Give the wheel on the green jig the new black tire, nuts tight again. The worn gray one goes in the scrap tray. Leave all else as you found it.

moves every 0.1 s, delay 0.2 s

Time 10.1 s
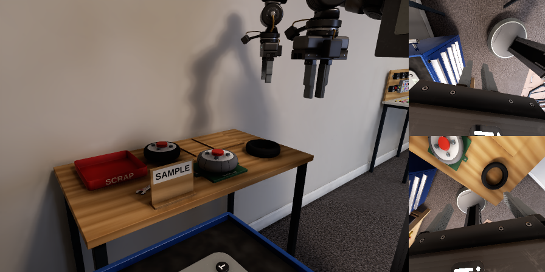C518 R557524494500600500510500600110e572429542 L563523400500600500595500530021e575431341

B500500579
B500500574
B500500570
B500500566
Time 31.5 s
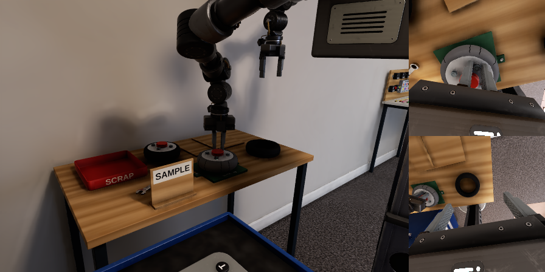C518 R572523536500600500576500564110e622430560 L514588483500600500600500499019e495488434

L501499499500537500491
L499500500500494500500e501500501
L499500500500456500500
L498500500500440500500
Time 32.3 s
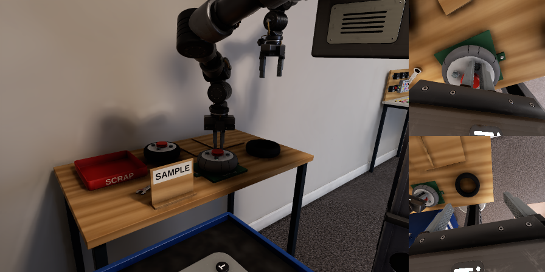C518 R572523536500600500576500564110e622430560 L514587482500600500599500512013e494488434

hold
L500500500
hold
L500500500500504500506
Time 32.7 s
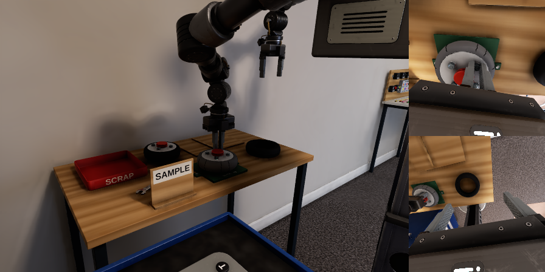C518 R572523536500600500576500564110e622430560 L514587482500600500589500545013e495491432

L500500500500523500500
L501500500501544500500
L502500500501559500500e499483508
L502500500500561500500
L502499500500562500500
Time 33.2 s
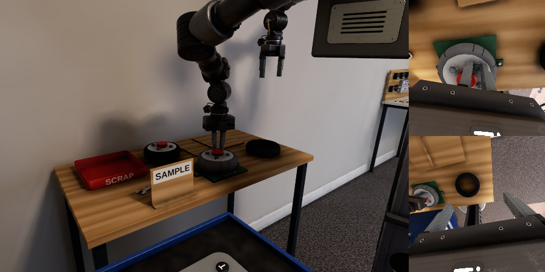C518 R572523536500600500576500564110e622430560 L514588482500600500598500519019e494489433

L501499499500554500491
L500500499500517500500
L499500500500473500500e500506498
L499500500500445500500
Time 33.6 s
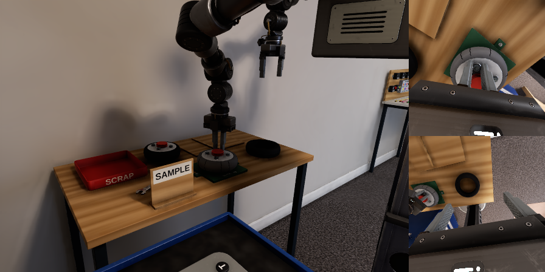C518 R572523536500600500576500564110e622430560 L515587483500600500587500450019e495483436

L498500500500438500500
L498500500500438500500
L499500500500446500506e500513493
L500500500500484500500
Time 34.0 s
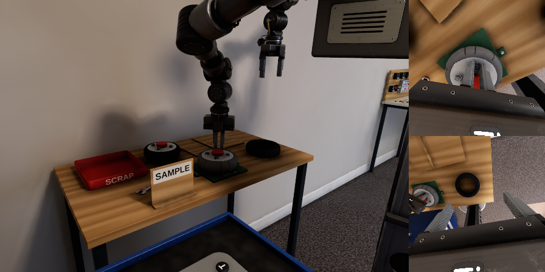C518 R572523536500600500576500564110e622430560 L515587483500600500600500492013e494487434

L500500500500527500500
L501500500500555500500
L501500500500561500500e501483509
L502500499500561500500
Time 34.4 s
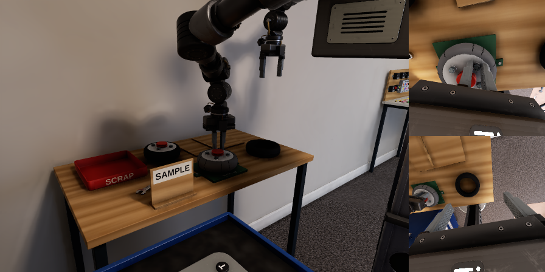C518 R572523536500600500576500564110e622430560 L514587483500600500598500519019e495489433

L502500499500553500491
L501500499500515500500
L500499500500473500500e499505497
L498500500500445500500
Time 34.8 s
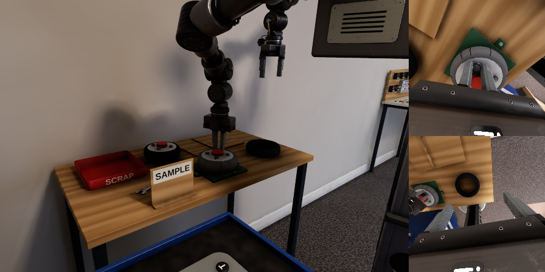C518 R572523536500600500576500564110e622430560 L515588482500600500587500450019e495483436

L498500500500439500500
L498500500500438500500
L499500500500446500510e499513492
L499500500500484500506
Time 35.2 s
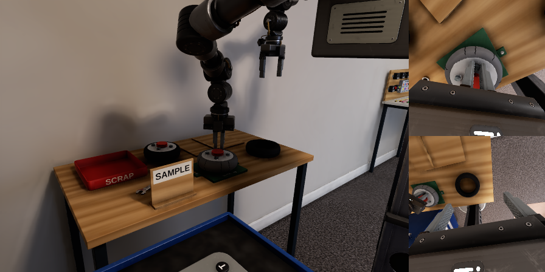C518 R572523536500600500576500564110e622430560 L515588483500600500600500492013e495487434

L500500500500527500500
L501500500500555500500
L502500500500562500500e501482508
L502499499501563500500
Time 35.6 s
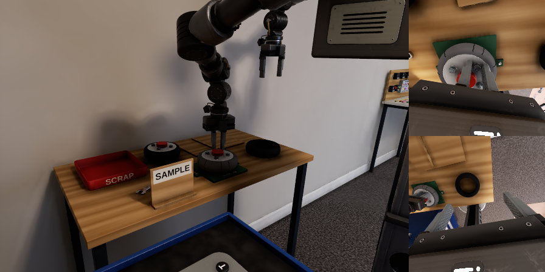C518 R572523536500600500576500564110e622430560 L514588483500600500598500520020e495489433

L502499499500555500491
L500500499500516500500
L499500501500473500500e500506498
L499500501500445500500
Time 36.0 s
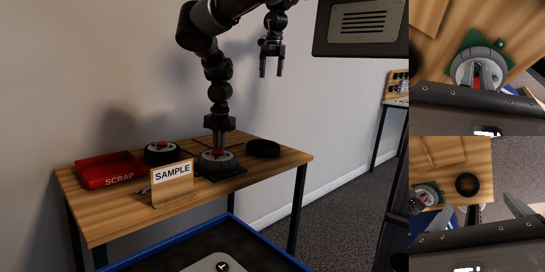C518 R572523536500600500576500564110e622430560 L515587482500600500582500443013e495483436

L498500500500438500500
L498500500500437500500
L499500499500446500510e499514492
L500500500500484500506
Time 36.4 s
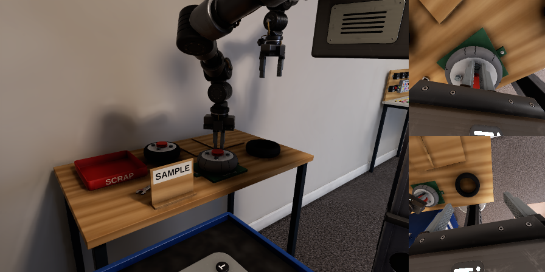C518 R572523536500600500576500564110e622430560 L515587483500600500598500481013e495487434

L500500500500528500500
L501500501500555500500
L501500500500562500500e501482509
L502500499500562500500
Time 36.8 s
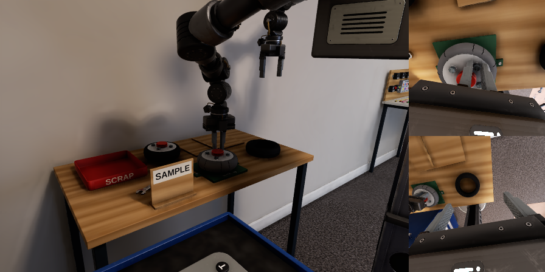C518 R572523536500600500576500564110e622430560 L514588482500600500596500528018e494489433

L501499499500555500491
L501500499500516500500
L499500500500473500500e499506496
L498500500501445500500
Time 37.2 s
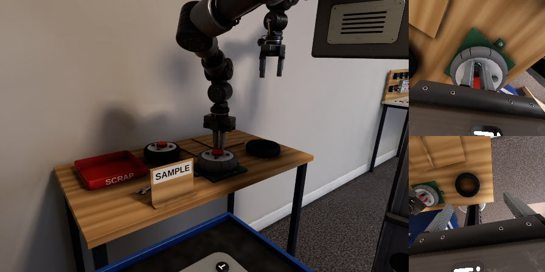C518 R572523536500600500576500564110e622430560 L515588482500600500583500444013e495483437

L498500500500438500500
L498500500500438500500e499516491
L499500499500441500500
L499500499500461500500
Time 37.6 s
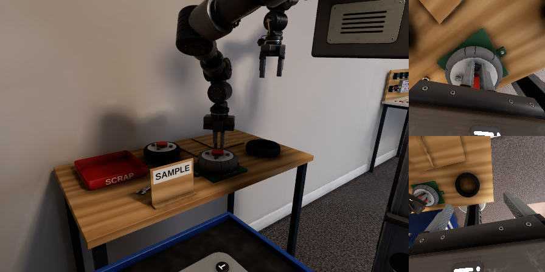C518 R572523536500600500576500564110e622430560 L515588483500600500600500491013e494487434

L500500500500483500500
L500500500
hold
hold
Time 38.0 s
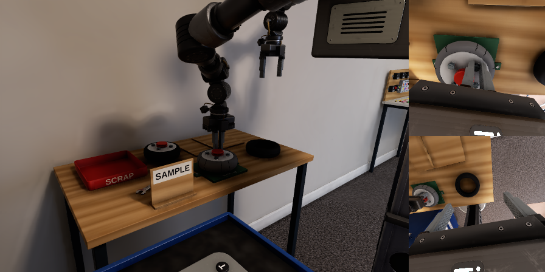C518 R572523536500600500576500564110e622430560 L514587482500600500589500545013e494491432

L500500500500523500506
L501500500500546500500e500486507
L501500500500560500500
L501499500500562500500
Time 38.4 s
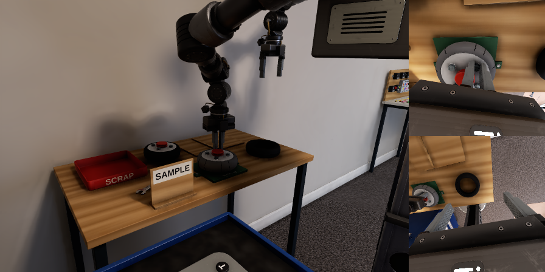C518 R572523536500600500576500564110e622430560 L514588482500600500596500530018e494491432

L502500500500562500500
L502500499500555500491e502483509
L500500499500516500500
L499499500500473500500
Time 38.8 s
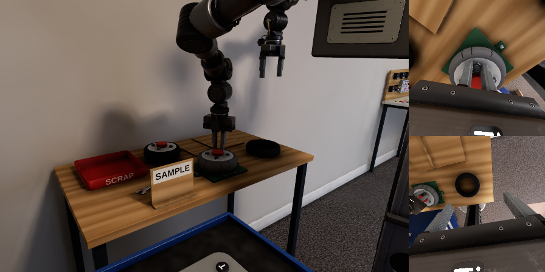C518 R572523536500600500576500564110e622430560 L515588483500600500591500459019e495485436

L499499500500445500500
L499499500500438500500
L498499500500438500500e499515491
L499499500500446500510
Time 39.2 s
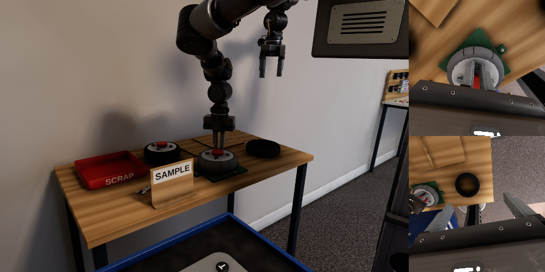C518 R572523536500600500576500564110e622430560 L515588482500600500596500471013e495486435

L500499500500483500506
L501499500500526500500
L501500500501555500500e499483508
L501500500501562500500
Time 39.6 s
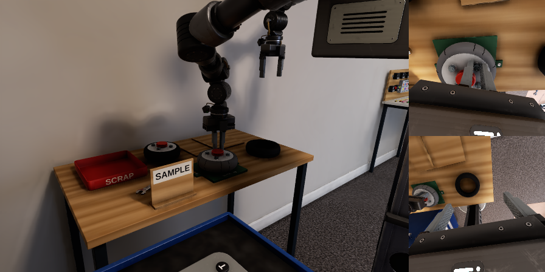C518 R572523536500600500576500564110e622430560 L514587482500600500596500528019e495491432

L501500499500563500500
L502500499500554500491
L501500500500516500500
L499500500500473500500e499506497
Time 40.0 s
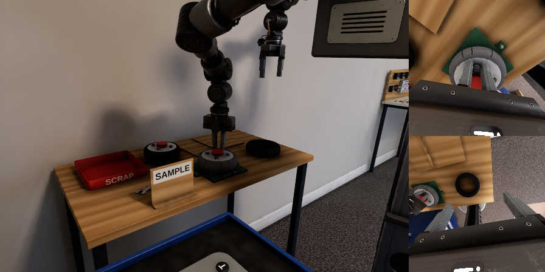C518 R572523536500600500576500564110e622430560 L515588483500600500587500450014e495484436

L498500500500446500500
L498500500500438500500
L498500500500438500500
L499500499500446500510
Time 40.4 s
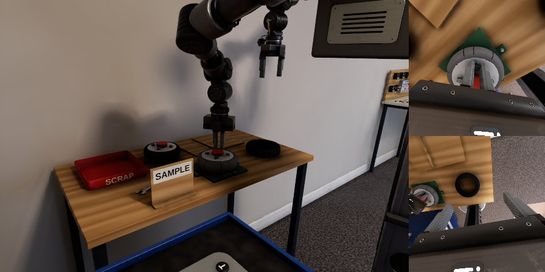C518 R572524536500600500576500564110e622430560 L515588483500600500596500471013e495485435

L500500499500484500506e500502499
L501500500500527500500
L501500501500555500500
L502500500500562500500
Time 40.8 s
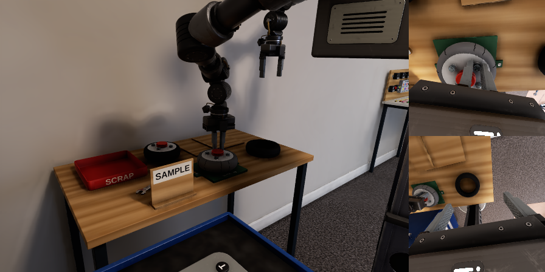C518 R572523536500600500576500564110e622430560 L514588482500600500596500528023e494491432

L502499499500562500500e501481510
L502499499500554500491
L499499500500515500500
L499499500500473500500
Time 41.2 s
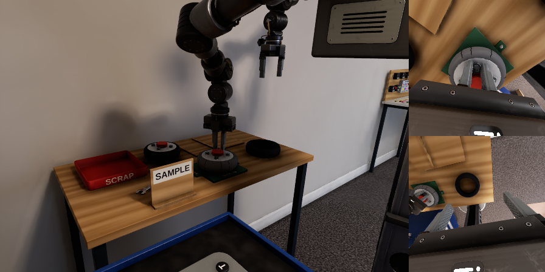C518 R572524536500600500576500564110e622430560 L515588482500600500591500459019e495485436

L498499500500445500500
L498500500500439500500e499516491
L498499500500438500500
L499500500500446500506
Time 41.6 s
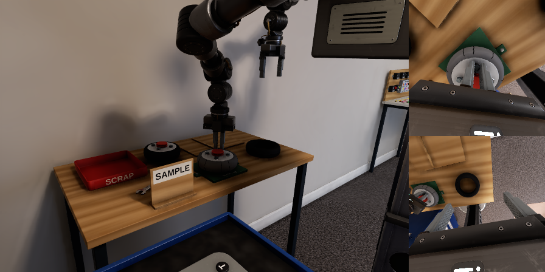C518 R572523536500600500576500564110e622430560 L515588483500600500598500482013e495486435

L500500500500483500500
L501500500500527500500e499491503
L501499500500555500500
L501499499500562500500
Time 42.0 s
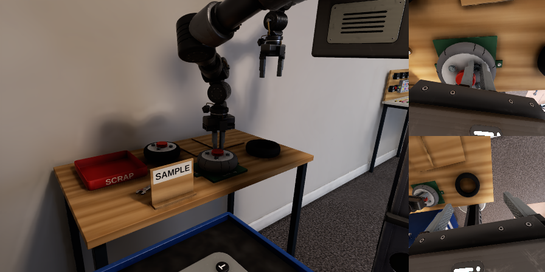C518 R572523536500600500576500564110e622430560 L514587483500600500596500528019e495491432

L502499499500561500500e501482509
L502500499500554500491
L500500500500516500500
L500500500500473500500
